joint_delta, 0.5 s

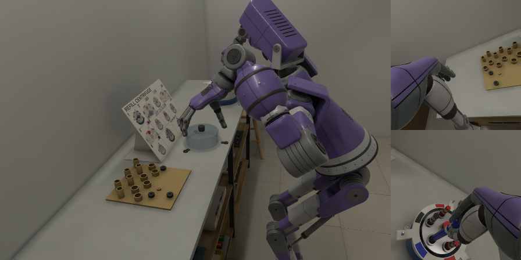R joints -8 95 55 59 99 -71 -22, 463 -649 242, 0 0 -100, 100 -9 0, 10, tips 15 33 124, 23 58 125, 6 58 125, -10 43 55. L joints 138 97 -56 129 90 -109 49, 330 400 340, 0 0 -100, -92 -39 0, 96, tips 15 12 123, 21 -106 124, 4 -106 125, -13 -107 122. Torso joints 368. Base. Camera 105 1153 731, 29 -85 -45, -96 -28 -7

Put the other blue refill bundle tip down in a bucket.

R497496497504501507500490t501511497i499493498m500496498r500500500 B500500500
